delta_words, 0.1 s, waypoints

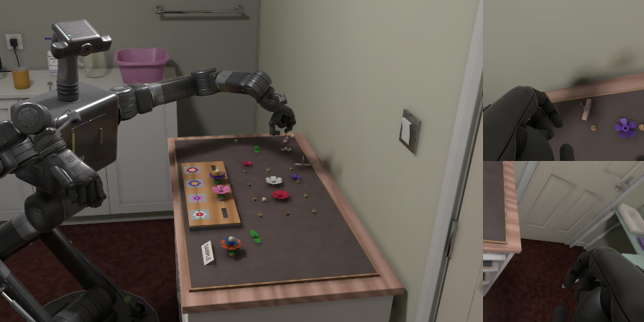R -339 633 1069, 0 100 0, 88 0 -47, 14, tips 17 27 106, 18 67 108, 6 43 74, -10 40 66, -21 39 60. L 152 733 1742, 0 100 0, -78 0 -63, 12, tips 17 -27 106, 17 -66 107, 6 -43 74, -10 -40 66, -22 -39 59. Base. Camera 893, 1 43 90, 100 -2 0

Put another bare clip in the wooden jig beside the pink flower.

R left 1 cw 1 close 1i500500500m500500500r500500500l500500501 L right 32 down 21 away 14 ccw 14 open 1t500500500i499499500m500500500r500500500l500500500 B500500500
